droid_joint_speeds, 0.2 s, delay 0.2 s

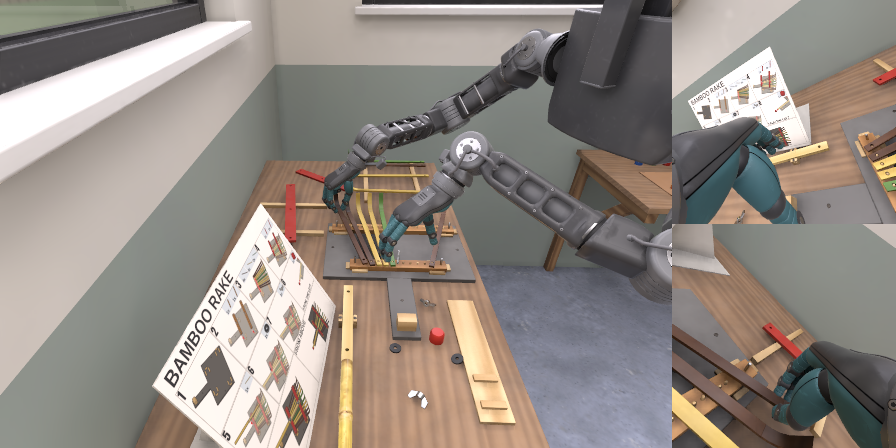R joints 17 45 -27 98 28 -61 31, 571 -335 40, -1 -2 -100, 100 -4 -1, 8, tips 16 35 124, 23 58 125, 6 58 125, -10 43 56. L joints 48 27 -59 107 23 -89 60, 548 60 161, 0 0 -100, -100 0 0, 96, tips 15 12 123, 21 -106 124, 4 -106 125, -13 -107 122. Torso joints 398. Base. Camera 904 669 650, -26 -80 -54, -95 31 0

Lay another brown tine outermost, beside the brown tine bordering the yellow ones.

[0.00, -0.01, -0.01, -0.02, -0.01, 0.02, 0.00, 1.00, 0.000, 0.000, 0.000, 0.000, 0.000, 0.000, 0.000, 0.000, 0.000, 0.000, 0.000, 0.000, 0.00, 0.00, 0.00, 0.00, 0.00, 0.00, 0.00, 0.00, 0.000, 0.000, 0.000, 0.000, 0.000, 0.000, 0.000, 0.000, 0.000, 0.000, 0.000, 0.000, 0.000, 0.000, 0.000, 0.00]
